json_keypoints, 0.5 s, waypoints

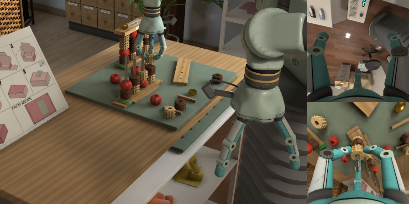R 405 -527 137, 0 0 -100, 22 98 0, 33, tips 0 -25 146, 21 12 145, -21 12 145. L 390 357 310, 0 0 -100, 0 -100 0, 142, tips 0 82 147, 71 -41 147, -71 -41 147. Base. Camera 731 1064 826, -19 -86 -48, -98 19 3
{"right": {"points": [405.5, -527.6, 257.2, 399.3, -552.9, 137.1, 410.9, -501.4, 137.3], "thumb": [0.0, -25.1, 145.6], "index": [20.5, 11.9, 145.3], "middle": [-21.1, 12.2, 145.1]}, "left": {"points": [390.0, 357.0, 429.8, 389.8, 276.0, 309.8, 389.9, 438.1, 309.8], "thumb": [0.0, 82.0, 146.6], "index": [71.1, -41.0, 146.5], "middle": [-71.1, -41.0, 146.5]}, "base": [0.0, 0.0, 0.000]}

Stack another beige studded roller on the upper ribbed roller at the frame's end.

{"right": {"points": [405.4, -527.8, 241.6, 401.3, -545.8, 121.5, 409.6, -508.7, 121.7], "thumb": [0.0, -12.1, 140.6], "index": [5.5, 3.0, 137.8], "middle": [-5.2, 3.6, 137.6]}, "left": {"points": [390.2, 357.1, 429.8, 389.8, 276.1, 309.7, 389.9, 438.2, 309.8]}, "base": [0.2, -0.1, 0.000]}
